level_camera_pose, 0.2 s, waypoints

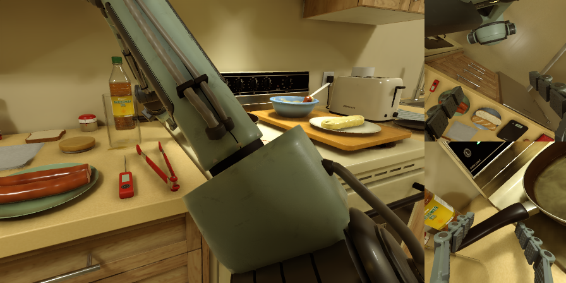R -169 182 772, -9 46 88, 74 63 -25, 80. L -243 -107 -1, 0 100 0, -38 0 -93, 116. Camera 253, 0 33 94, 100 0 0
R458546443491546588574563475080 L439473250500600500462500407116

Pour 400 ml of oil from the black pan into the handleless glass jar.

R457548449490534594573566484080
